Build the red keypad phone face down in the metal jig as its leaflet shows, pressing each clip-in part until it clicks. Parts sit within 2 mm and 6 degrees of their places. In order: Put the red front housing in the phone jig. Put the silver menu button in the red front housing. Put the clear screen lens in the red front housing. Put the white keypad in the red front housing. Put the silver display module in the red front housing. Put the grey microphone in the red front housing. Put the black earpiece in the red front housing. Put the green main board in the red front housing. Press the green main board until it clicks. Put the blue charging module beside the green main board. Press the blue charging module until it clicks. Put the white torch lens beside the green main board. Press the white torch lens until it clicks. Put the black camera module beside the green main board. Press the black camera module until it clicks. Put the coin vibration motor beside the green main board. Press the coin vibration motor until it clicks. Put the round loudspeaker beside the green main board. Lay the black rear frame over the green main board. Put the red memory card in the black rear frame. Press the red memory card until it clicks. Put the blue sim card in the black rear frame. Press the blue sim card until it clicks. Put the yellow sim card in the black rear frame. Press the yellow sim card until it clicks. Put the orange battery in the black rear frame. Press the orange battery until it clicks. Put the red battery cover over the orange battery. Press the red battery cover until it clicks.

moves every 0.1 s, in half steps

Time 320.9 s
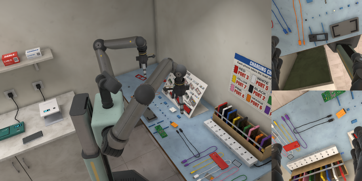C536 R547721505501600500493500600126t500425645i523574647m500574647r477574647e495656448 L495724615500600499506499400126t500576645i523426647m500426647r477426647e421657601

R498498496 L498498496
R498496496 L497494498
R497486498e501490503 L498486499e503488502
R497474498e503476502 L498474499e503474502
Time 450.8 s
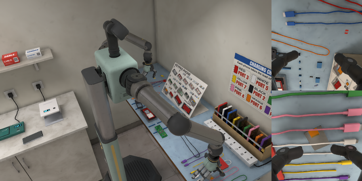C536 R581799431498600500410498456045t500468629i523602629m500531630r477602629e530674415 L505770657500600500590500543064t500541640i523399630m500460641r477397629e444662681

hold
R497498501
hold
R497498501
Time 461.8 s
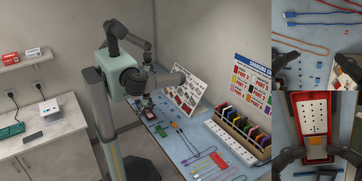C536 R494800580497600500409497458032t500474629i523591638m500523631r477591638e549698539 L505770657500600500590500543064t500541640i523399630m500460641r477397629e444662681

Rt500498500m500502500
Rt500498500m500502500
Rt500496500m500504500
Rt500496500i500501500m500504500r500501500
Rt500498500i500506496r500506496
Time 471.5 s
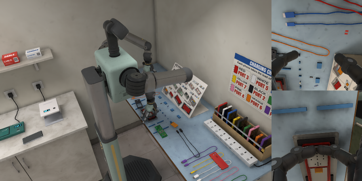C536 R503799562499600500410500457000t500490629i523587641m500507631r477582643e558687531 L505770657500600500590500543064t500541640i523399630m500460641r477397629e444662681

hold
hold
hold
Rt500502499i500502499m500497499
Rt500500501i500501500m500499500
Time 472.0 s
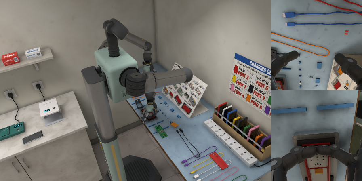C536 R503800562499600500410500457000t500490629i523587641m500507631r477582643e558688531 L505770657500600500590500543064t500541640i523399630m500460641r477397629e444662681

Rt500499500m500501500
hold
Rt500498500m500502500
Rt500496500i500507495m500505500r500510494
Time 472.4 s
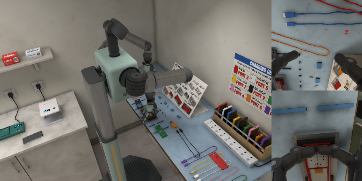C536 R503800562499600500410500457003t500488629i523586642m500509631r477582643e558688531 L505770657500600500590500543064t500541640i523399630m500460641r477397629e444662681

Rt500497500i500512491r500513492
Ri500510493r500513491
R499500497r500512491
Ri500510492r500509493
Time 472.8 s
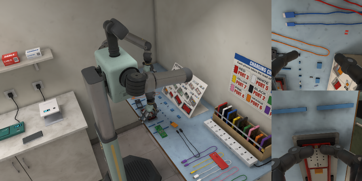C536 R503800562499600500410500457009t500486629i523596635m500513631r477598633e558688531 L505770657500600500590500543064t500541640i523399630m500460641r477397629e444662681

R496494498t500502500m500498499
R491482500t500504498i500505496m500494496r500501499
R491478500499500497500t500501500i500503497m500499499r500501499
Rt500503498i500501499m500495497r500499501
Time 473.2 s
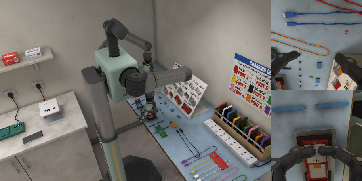C536 R502797562500600500410500457004t500488628i523601630m500509629r477601630e557686533 L505770657500600500590500543064t500541640i523399630m500460641r477397629e444662681

R496496498500500500500t500500501i500501499m500501502r500502499
R499500497t500501500m500498500r500501500
Rt500504498i500496503m500495498r500497502
Rt500500501i500501499m500501501r500500499
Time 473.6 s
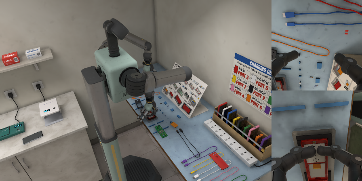C536 R502797562500600500410500457000t500490628i523600631m500506629r477600631e557686533 L505770657500600500590500543064t500541640i523399630m500460641r477397629e444662681

Rr500501499
hold
hold
R498498499
hold
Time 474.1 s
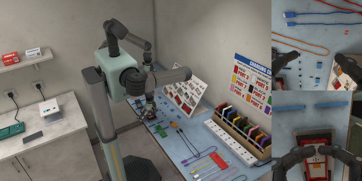C536 R502797563500600500410500457003t500489629i523603629m500509631r477602629e557686533 L505770657500600500590500543064t500541640i523399630m500460641r477397629e444662681

hold
hold
R499510497
R497518496
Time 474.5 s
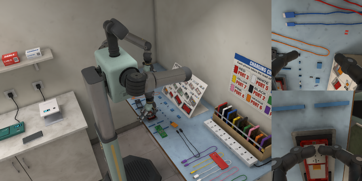C536 R502798562500600500410500457003t500489629i523603629m500510631r477602629e557687533 L505770657500600500590500543064t500541640i523399630m500460641r477397629e444662681

R497516496
R499512497
R499508497
R499508497
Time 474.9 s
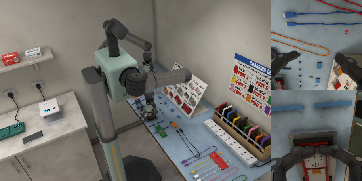C536 R502801563500600500410500457002t500489629i523603629m500509630r477602629e556689533 L505770657500600500590500543064t500541640i523399630m500460641r477397629e444662681

hold
hold
R500486496e503484504
R500470496
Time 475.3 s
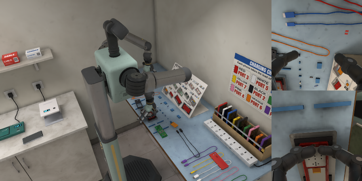C536 R502799562500600500410500457003t500489629i523603629m500509630r477602629e557688533 L505770657500600500590500543064t500541640i523399630m500460641r477397629e444662681

R499476497
R499490497
hold
hold
R510498519500480500500t500498500m500502500
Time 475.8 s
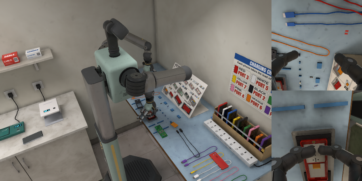C536 R502797562500600500410500457003t500489629i523603629m500510631r477602629e557686533 L505770657500600500590500543064t500541640i523399630m500460641r477397629e444662681

R524496545500456500500
R532496563500440500500
R537496574501428503500
R541496576501424503500
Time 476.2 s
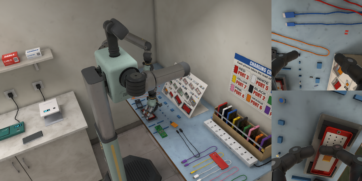C536 R509796576500600499436499423007t500487629i523603629m500511631r477602629e555680538 L505770657500600500590500543064t500541640i523399630m500460641r477397629e444662681

R541496576502424501500e486492522
R541498576503424499500e483516518
R540500574500424500500e481524519
R540502578500424500500e473528524
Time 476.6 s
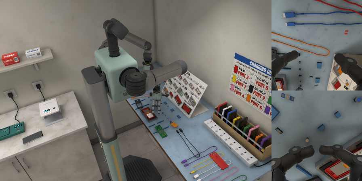C536 R518796593500600499489499401007t500487629i523603629m500511631r477602629e551681543 L505770657500600500590500543064t500541640i523399630m500460641r477397629e444662681

R539506575502426501500e471536525
R533510561503438499500e472528523
R524514545503452499500e472526526
R512510524501472498500e480518516
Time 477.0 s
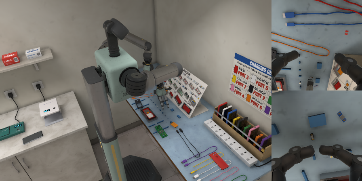C536 R525798607500600498536498407007t500487629i523603629m500511631r477602629e545687548 L505770657500600500590500543064t500541640i523399630m500460641r477397629e444662681

hold
hold
hold
hold
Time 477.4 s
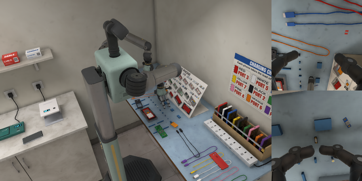C536 R526799608501600498539498408007t500487629i523603629m500511631r477602629e544688549 L505770657500600500590500543064t500541640i523399630m500460641r477397629e444662681

R499498497
R499500497
R501512498502498501500e496518500
R501524498502494501500e492532498
R501524498e488530501
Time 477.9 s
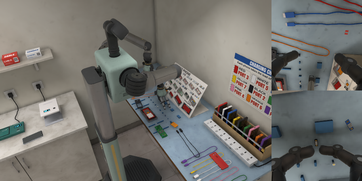C536 R526801609500600499540499408007t500487629i523603629m500511631r477602629e544691548 L504770657500600500590500543064t500541640i523399630m500460641r477397629e444662681

R501520498
R499516497
R499512497
R499506497
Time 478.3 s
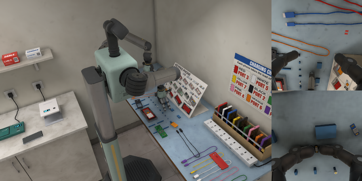C536 R526806609500600499542499409006t500487629i523603629m500511630r477602629e542694548 L505770657500600500590500543064t500541640i523399630m500460641r477397629e444662681

hold
hold
Rt500501500m500499500
Rt500505500m500495500
hold
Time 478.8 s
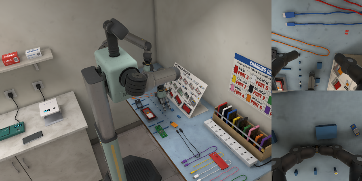C536 R526806609501600499542499409002t500489628i523603629m500509630r477602629e542694549 L504770657500600500590500543064t500541640i523399630m500460641r477397629e444662681

hold
Rt500499500m500499500
Rt500501499i500496503m500496498r500497503
Ri500494505r500494505
Rm500496498
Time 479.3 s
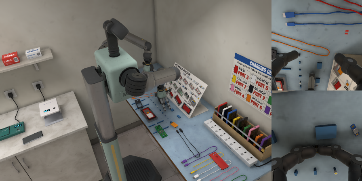C536 R526806609501600499542499409001t500490628i523603629m500508630r477600631e542694549 L504770657500600500590500543064t500541640i523399630m500460641r477397629e444662681

Ri500494505r500494505
Rt500502499i500494505r500494505
R496500498
R496494498
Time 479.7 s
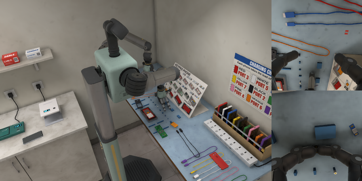C536 R526806609501600498541498409000t500490628i523601630m500508630r477597634e541694549 L505770657500600500590500543064t500541640i523399630m500460641r477397629e444662681

R498488499i500494505
R499478497i500494505
R499472497i500494505
R500480496i500493505
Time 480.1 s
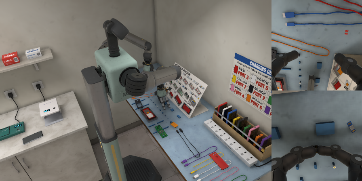C536 R526802609501600499542499409001t500490628i523594636m500508630r477593637e543692548 L505770657500600500590500543064t500541640i523399630m500460641r477397629e444662681

hold
R499498497
Ri500498501
Ri500497501
hold
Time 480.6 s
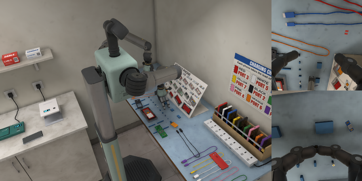C536 R526801609501600499541499409001t500490628i523587641m500508630r477593637e544691548 L505770657500600500590500543064t500541640i523399630m500460641r477397629e444662681

R497496496500504500500i500497502
R490480493500522500500
R482466486500544500500
R475468482498562499500
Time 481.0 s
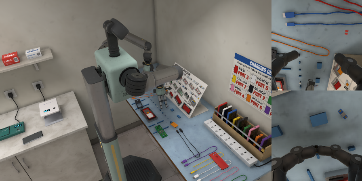C536 R524797608500600499525499403001t500490628i523585642m500508630r477593637e546691546 L505770657500600500590500543064t500541640i523399630m500460641r477397629e444662681

R472478480498572499500
R468484479500576500500
R468488479500576500500e505508491
R470492479500576500500e503496499
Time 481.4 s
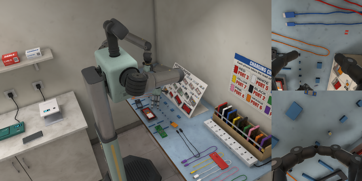C536 R517793603500600499462499407001t500490628i523585642m500508630r477593637e547694543 L505770657500600500590500543064t500541640i523399630m500460641r477397629e444662681

R468494479500578500500e501494503
R468494479498578499500e500490504
R468496479498578499500e501490503
R470498479500576500500e501492503
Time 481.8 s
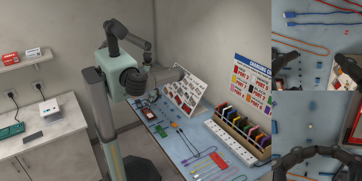C536 R510793599500600500417500445001t500490628i523585642m500508630r477593637e548692543 L504770657500600500590500543064t500541640i523399630m500460641r477397629e444662681

R468498479499576502500e500500500
R468498479497576501500e495502504
R468500479498578499500e495510502
R470502479500578500500e495504504
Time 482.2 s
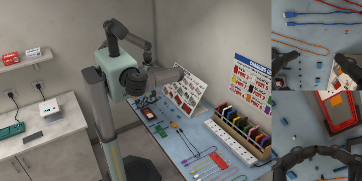C536 R503793595499600500400499501001t500490628i523585642m500508630r477593637e547693543 L505770657500600500590500543064t500541640i523399630m500460641r477397629e444662681

R468502479500578500500e496504503
R470502479498576499500e494498508
R468504479498578499500e492506507
R470506479498578499500e491520500
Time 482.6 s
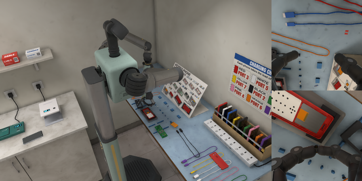C536 R498794591500600500413500550001t500490628i523585642m500508630r477593637e546693545 L505770657500600500590500543064t500541640i523399630m500460641r477397629e444662681

R468508479500578500500e491512504
R470514479500572500500e490512506
R475516482500562500500
R486512488500538500500
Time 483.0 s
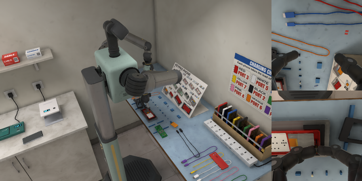C536 R491797587500600500455500589001t500490628i523585642m500508630r477593637e544698545 L504770657500600500590500543064t500541640i523399630m500460641r477397629e444662681

hold
R499498497
R499498497500500500500
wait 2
R496504498
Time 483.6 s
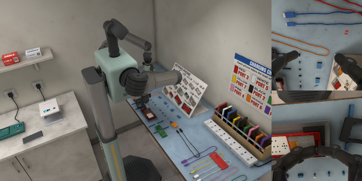C536 R491797587500600500457500590001t500490628i523585642m500508630r477593637e544699544 L505770657500600500590500543064t500541640i523399630m500460641r477397629e444662681

R496508500
R496508500
R498508499
hold
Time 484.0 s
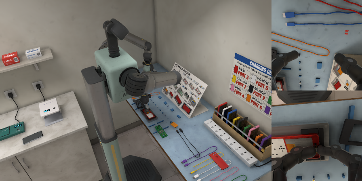C536 R491800588500600500457500590001t500490628i523585642m500508630r477593637e543700545 L505770657500600500590500543064t500541640i523399630m500460641r477397629e444662681

hold
hold
Rm500499500
Rt500501500m500499500
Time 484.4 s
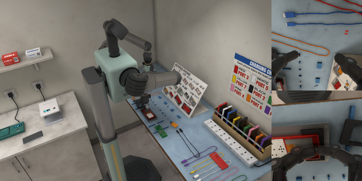C536 R491800588500600500457500590001t500490628i523585642m500508630r477593637e543700545 L505770657500600500590500543064t500541640i523399630m500460641r477397629e444662681

Rt500499500m500501500
hold
Rt500498500m500502500
Rt500497500i500507495m500503500r500504497
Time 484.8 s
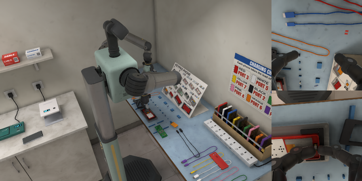C536 R491800588500600500457500590003t500489628i523585642m500509630r477593637e543700545 L505770657500600500590500543064t500541640i523399630m500460641r477397629e444662681

Ri500512492m500503500r500506495
Ri500513491r500508494
Ri500511492r500507494
Ri500507494r500504497
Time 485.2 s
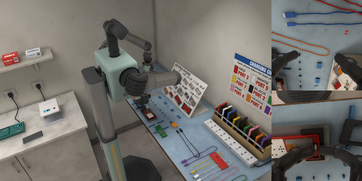C536 R491800588500600500457500590007t500487628i523597634m500512630r477599632e543700545 L505770657500600500590500543064t500541640i523399630m500460641r477397629e444662681

R499496497501492498500i500505496r500504497
R498490495501478498500t500503499i500501499m500496498r500501499
R498490495500458500500t500501501i500502498m500499501r500502498
R499492497500438500500t500501500i500500499m500498500r500501499
